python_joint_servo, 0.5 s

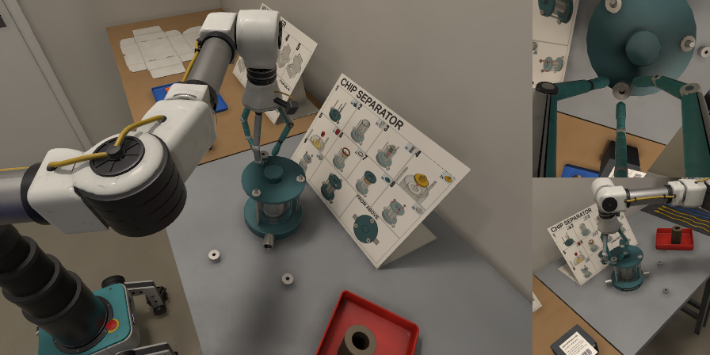R joints 96 28 -87 86 94 -95 -114, 656 -111 172, 0 0 -100, -99 13 0, 39, tips 0 -26 199, 22 13 199, -23 13 199. Torso joints 372. Base. Camera 421 -658 705, 28 64 -72, 91 -41 -1
arm.servo_j([1.681, 0.489, -1.525, 1.498, 1.633, -1.665, -1.993])
arm.gripper.move(0.039)
arm.move_thumb(0.000, -0.026, 0.199)
arm.move_index(0.022, 0.013, 0.199)
arm.move_middle(-0.023, 0.013, 0.199)
torso.move(0.372)
base.move(0.000, 0.000, 0.000)

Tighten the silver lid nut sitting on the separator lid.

arm.servo_j([1.680, 0.491, -1.525, 1.502, 1.633, -1.664, -1.990])
arm.gripper.move(0.011)
arm.move_thumb(0.000, -0.016, 0.199)
arm.move_index(0.014, 0.008, 0.199)
arm.move_middle(-0.016, 0.009, 0.199)
